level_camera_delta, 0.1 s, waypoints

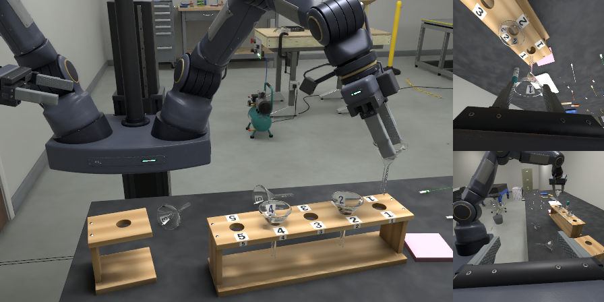R -343 219 822, 97 23 9, 10 -2 -99, 110. L 271 261 636, 43 87 -25, 50 0 87, 53. Camera 485, 0 40 92, 100 1 0

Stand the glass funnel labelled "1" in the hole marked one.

R500500500500500500500 L499527501500500500494
